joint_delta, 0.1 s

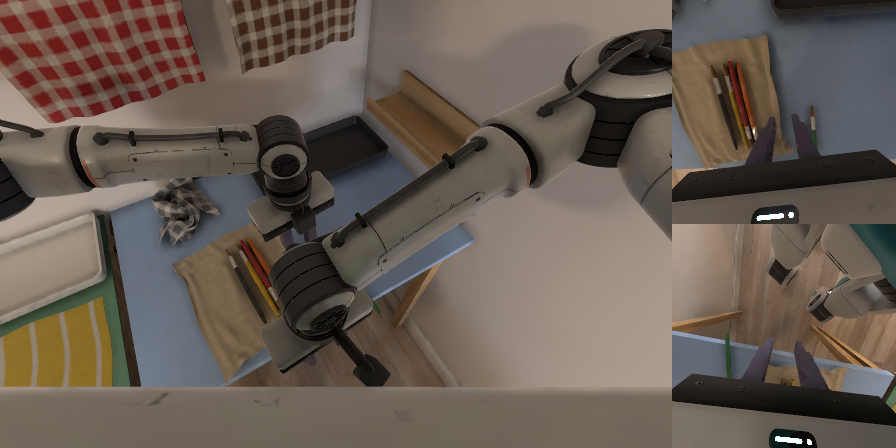R joints 89 2 -113 118 78 -71 86, 245 19 62, 0 -1 -100, -54 84 -1, 40. L joints 77 24 -96 97 76 -81 -70, 428 69 56, 0 0 -100, 57 -82 0, 30. Torso joints 372. Base. Head 0 56. Camera 141 0 569, 56 0 -83, 0 -100 0

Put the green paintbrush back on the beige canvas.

R500501500500500500500500 L495462502479496498517500 B500500500
